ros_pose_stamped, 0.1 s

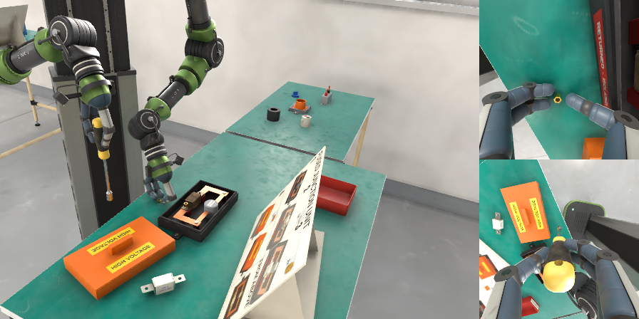R 296 -64 266, 0 0 -100, -96 -27 0, 22, tips 0 -21 145, 12 16 146, -12 20 145. L 245 90 3, 0 0 -100, 97 23 0, 17, tips 0 18 128, 12 -15 129, -12 -18 129. Base. Camera 1154 -188 685, -75 44 -49, 48 87 6
right_pose: {position: {x: 0.2964, y: -0.0644, z: 0.2663}, orientation: {x: 0.798, y: -0.603, z: 0.001, w: 0.000}}
right_gripper: {position: 0.0220}
right_thumb: {thumb_x: 0.0000, thumb_y: -0.0212, thumb_z: 0.1449}
right_index: {index_x: 0.0115, index_y: 0.0160, index_z: 0.1458}
right_middle: {middle_x: -0.0115, middle_y: 0.0197, middle_z: 0.1453}
left_pose: {position: {x: 0.2450, y: 0.0903, z: 0.0033}, orientation: {x: -0.619, y: -0.786, z: -0.001, w: 0.000}}
left_gripper: {position: 0.0173}
left_thumb: {thumb_x: 0.0000, thumb_y: 0.0177, thumb_z: 0.1278}
left_index: {index_x: 0.0115, index_y: -0.0153, index_z: 0.1295}
left_middle: {middle_x: -0.0115, middle_y: -0.0182, middle_z: 0.1295}
base: {forward: 0.0000, left: 0.0000, turn_left: 0.000}

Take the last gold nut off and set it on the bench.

right_pose: {position: {x: 0.2967, y: -0.0642, z: 0.2666}, orientation: {x: 0.798, y: -0.603, z: 0.001, w: 0.000}}
right_gripper: {position: 0.0072}
right_thumb: {thumb_x: 0.0000, thumb_y: 0.0056, thumb_z: 0.1329}
right_index: {index_x: 0.0115, index_y: -0.0046, index_z: 0.1371}
right_middle: {middle_x: -0.0115, middle_y: -0.0036, middle_z: 0.1360}
left_pose: {position: {x: 0.2477, y: 0.0904, z: 0.0470}, orientation: {x: -0.566, y: -0.824, z: -0.001, w: 0.000}}
left_gripper: {position: 0.0197}
left_thumb: {thumb_x: 0.0000, thumb_y: 0.0189, thumb_z: 0.1298}
left_index: {index_x: 0.0115, index_y: -0.0183, index_z: 0.1305}
left_middle: {middle_x: -0.0115, middle_y: -0.0175, middle_z: 0.1305}
base: {forward: -0.0001, left: 0.0002, turn_left: 0.000}
